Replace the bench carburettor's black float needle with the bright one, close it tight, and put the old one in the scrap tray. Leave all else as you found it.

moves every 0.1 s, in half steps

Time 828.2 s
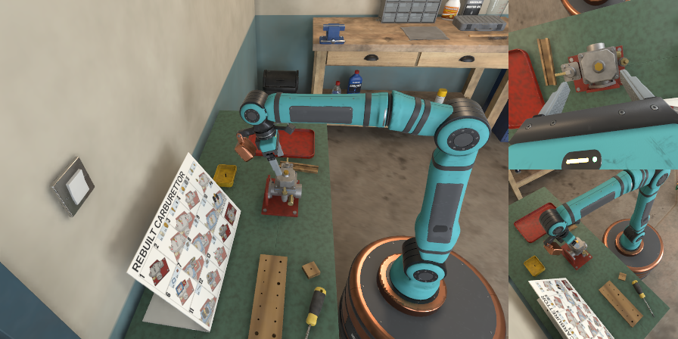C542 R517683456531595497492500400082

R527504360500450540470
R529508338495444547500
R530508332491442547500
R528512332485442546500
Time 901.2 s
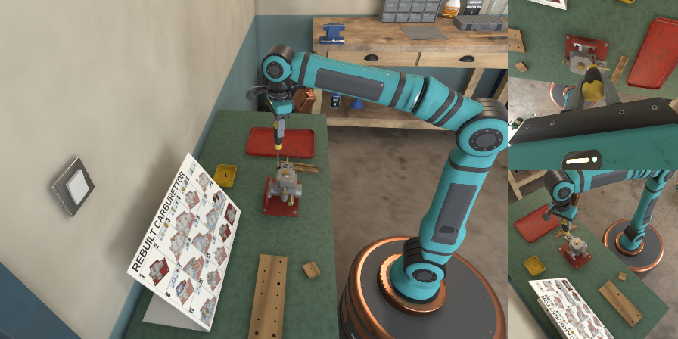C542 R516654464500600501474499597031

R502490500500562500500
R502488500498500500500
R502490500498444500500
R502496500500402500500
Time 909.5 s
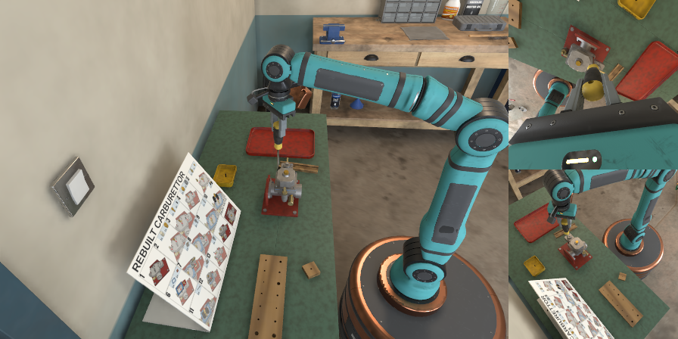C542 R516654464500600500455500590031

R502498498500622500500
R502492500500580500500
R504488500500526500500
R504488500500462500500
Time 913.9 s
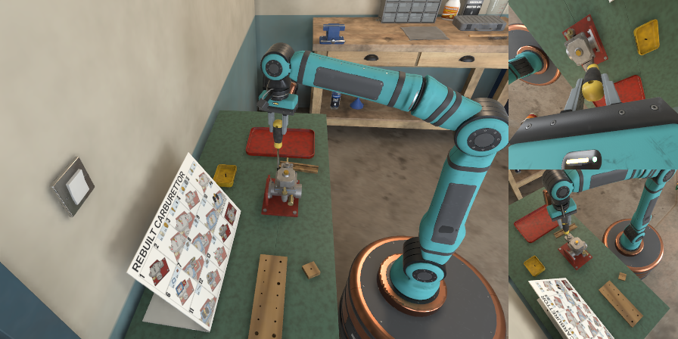C542 R516653464500600500404500527031

R502498500500368500500
R502498500500368500500
R500498498500368500500
R500496498498366500500
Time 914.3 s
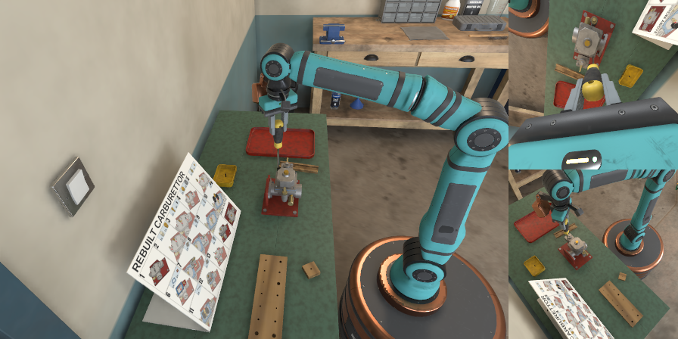C542 R515653464501600501413501450031

R502496498498366500500
R502496500498366500500
R502498500500366500500
R502498498500366500500
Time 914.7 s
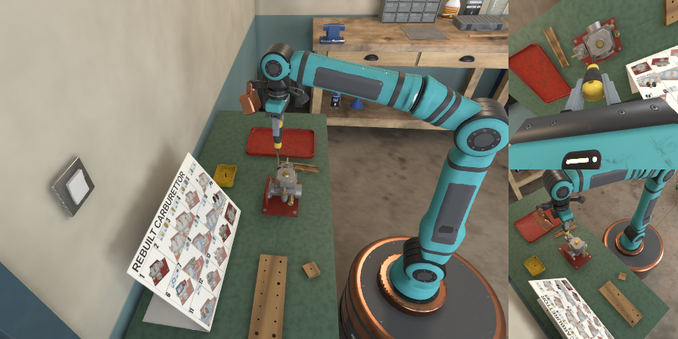C542 R515653464500600500477500403031

R502498498500366500500
R504496498498368500500
R504496500498384500500
R502498500498406500500
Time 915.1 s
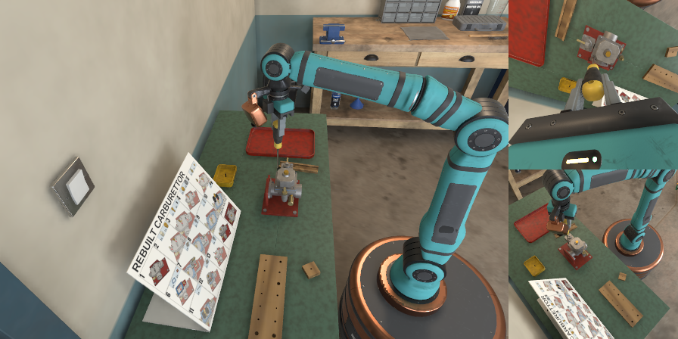C542 R515653464500600500552500415031

R502502500500440500500
R502506500500470500500
hold
R502502500500498500500
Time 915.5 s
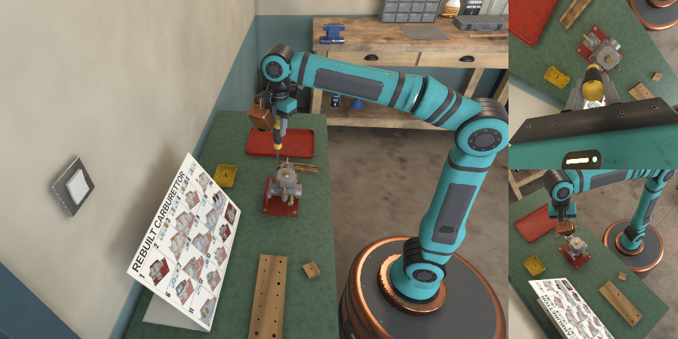C542 R515654464500600500573500432031

hold
hold
hold
R502498500500546500500
R502498500500590500500
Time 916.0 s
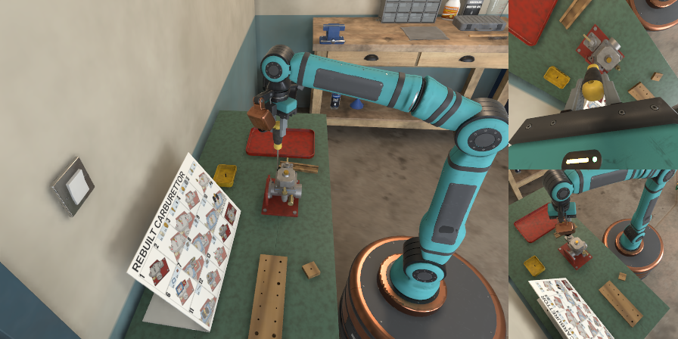C542 R515654464500600500570500429031

R502498500500626500500
R502498500502632500500
R502498500502634500500
R502498500502636500500
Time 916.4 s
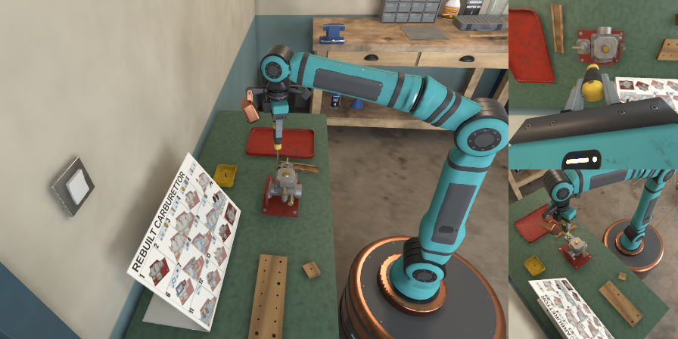C542 R515654464500600500501500400031

R504498500500636502500
R504498500500636502500
R504498500500636502500
R502498500500638500500
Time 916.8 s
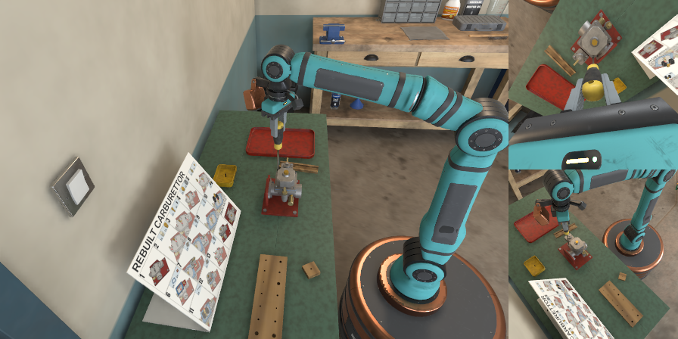C542 R516654464500600500428500430031

R502498500500638500500
R502498500500632500500
R502498500500594500500
hold
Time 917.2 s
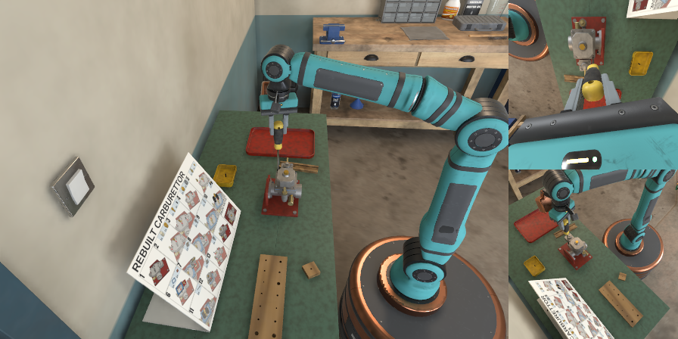C542 R516654464500600500400500497031

R502498500500518500500
hold
hold
R502498500500498500500
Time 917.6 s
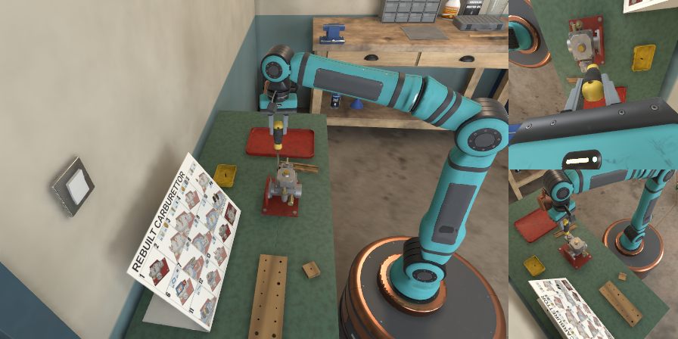C542 R516654464500600500400500503031

R502494500500492500500
R502486500500490500500
R502474498500486500500
R502458498500460500500
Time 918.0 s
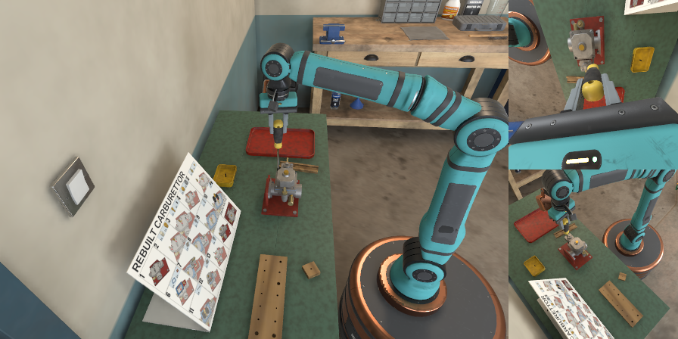C542 R516652464501600500400501498031

R502446498500430500500
R508442499500404500500
R518448498500396502500
R536466494500396500500
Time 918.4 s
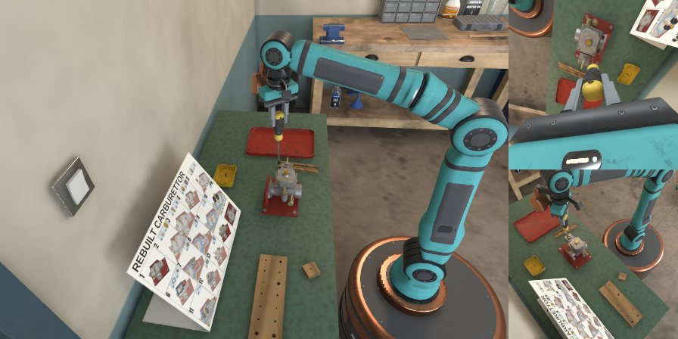C542 R516644464501600500413501451031

R551482492500396500500
R563494489500396500500
R563500491498394500500
R555508492498394500500
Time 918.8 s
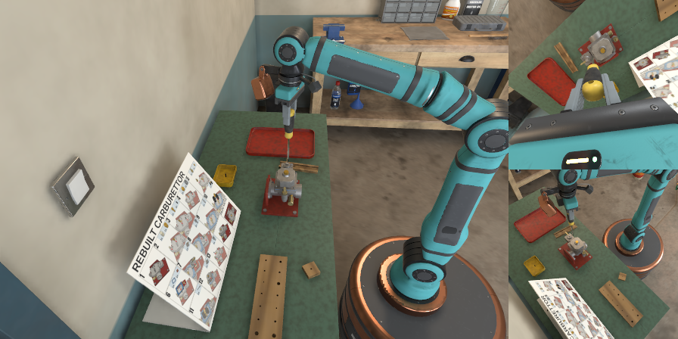C542 R526642462500600501459501409031

R540522494498396500500
R524540495500396500500
R512550497500402500500
R506542499500430500500
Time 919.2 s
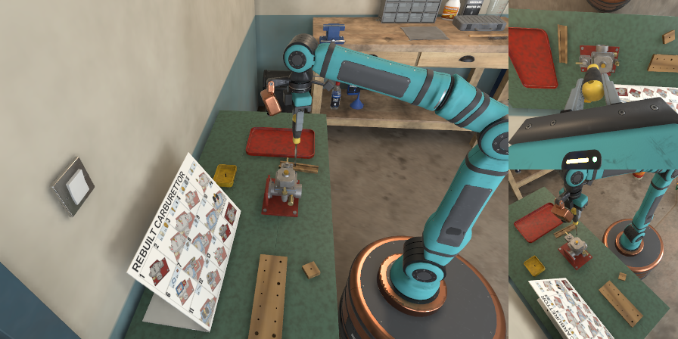C542 R531648462500600500520500402031

R502528500500464500500
R502512500
hold
hold
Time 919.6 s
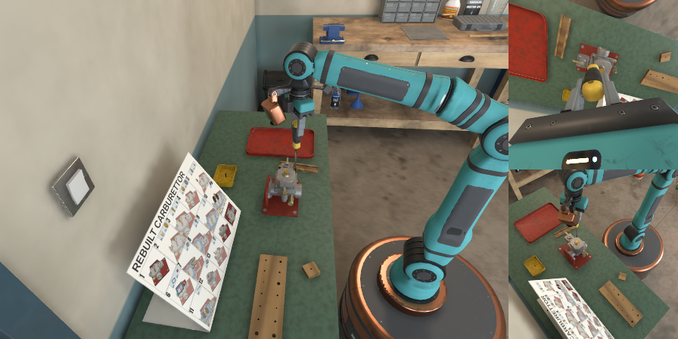C542 R531652462500600500536500407031

R502498500500500500500
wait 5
R502502498
R500506498
R500506498
hold
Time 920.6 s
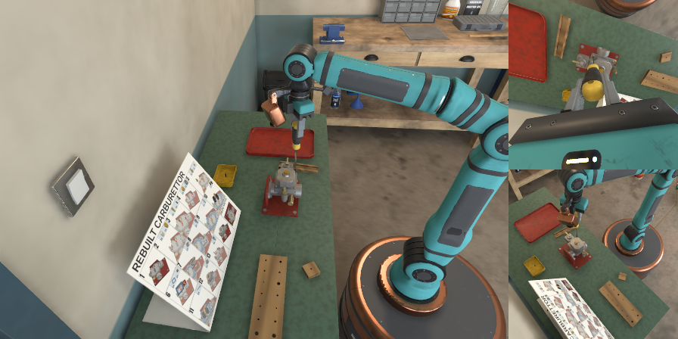C542 R531653462500600500536500407031

hold
hold
R502498500500544500500
R504498502500590502500
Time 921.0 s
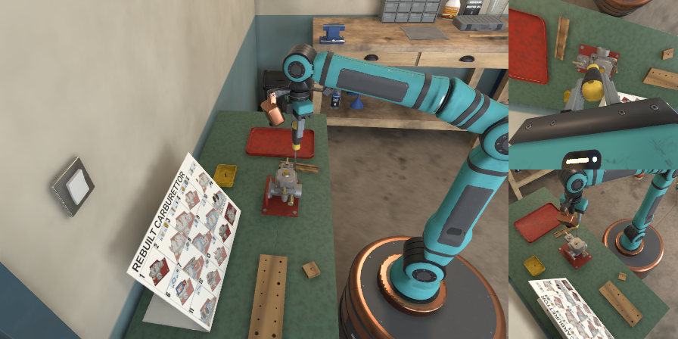C542 R530653462501600500524500403031

R502500502500626502500
R504498502500634502500
R502498500500634500500
R502498500502636500500
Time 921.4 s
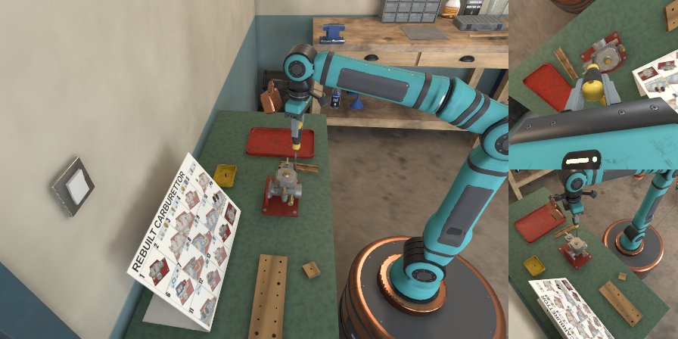C542 R531653462500600500447500415031

R502498500502636500500
R502498500502636500500
R504498500500634500500
R504498500500634500500
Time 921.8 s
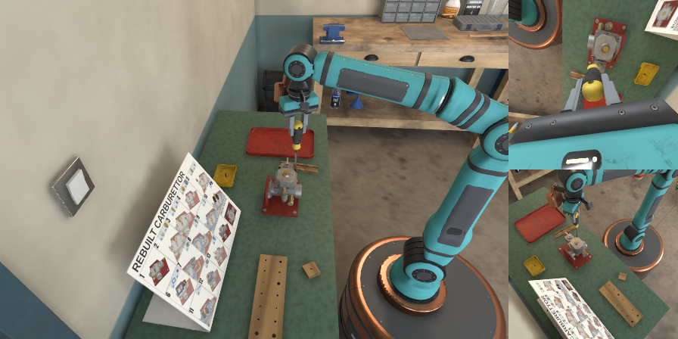C542 R531653462500600500402500481031

R504498498500634500500
R502498498502636500500
R502498498502636500500
R502498498500636500500
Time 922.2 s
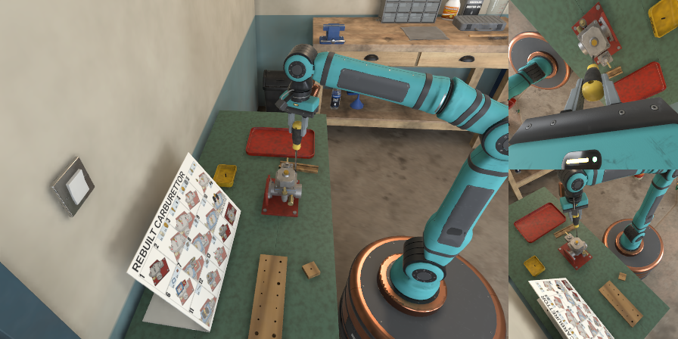C542 R531653462500600500419500559031

R504498500500634502500
R502498498500634502500
R502498498500634500500
R502496498500614500500
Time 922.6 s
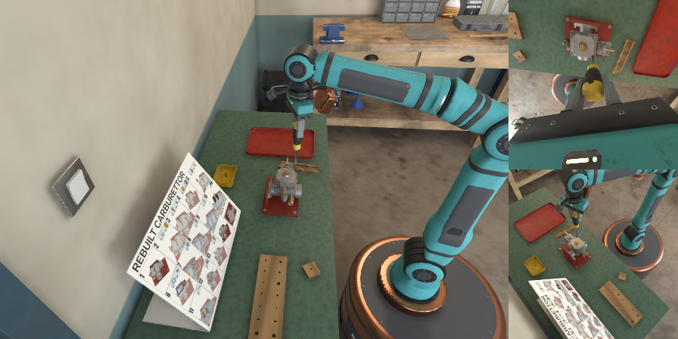C542 R531653462500600500477500597031

R502492500500572500500
R502488500500514502500
R502488500500454500500
R502494500500408500500
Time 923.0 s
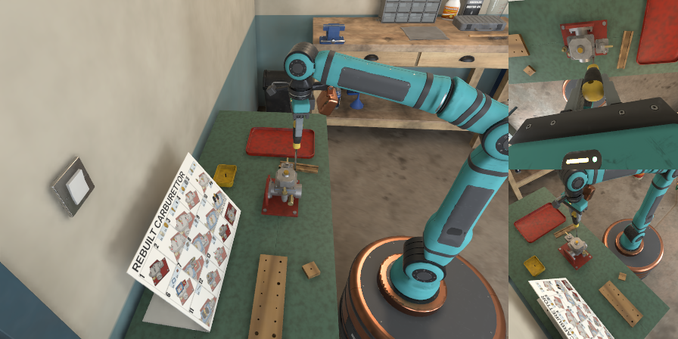C542 R531652462500600500492500600031

R502498500500382500500
R502498500500372500500
R502496500500368500500
R502498500500368500500
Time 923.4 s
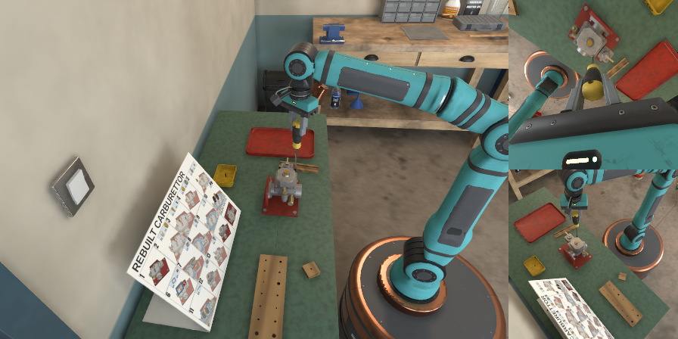C542 R531652462500600500432500573031

R500498500500366500500
R502498500500368500500
R502496500500366500500
R502498500500366500500
